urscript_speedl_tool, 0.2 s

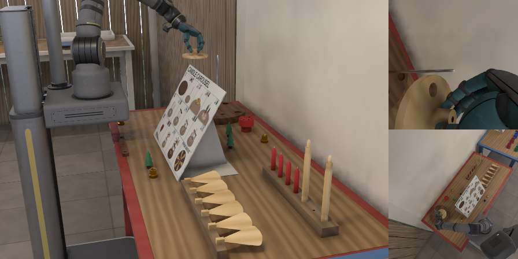R -4 304 1807, 10 85 -51, 98 1 20, 14, tips 13 26 104, 20 52 105, 5 53 105. Base. Camera 594, -1 34 94, 100 2 0

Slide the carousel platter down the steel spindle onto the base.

speedl(in_tool([-0.029, 0.202, -0.066, 0.00, 0.00, 0.00]), a=5)
rq_move(255)
set_thumb([0.000, 0.000, 0.000])
set_index([0.000, 0.000, 0.000])
set_middle([0.000, 0.000, 0.000])
set_base([0.000, 0.000, 0.00])
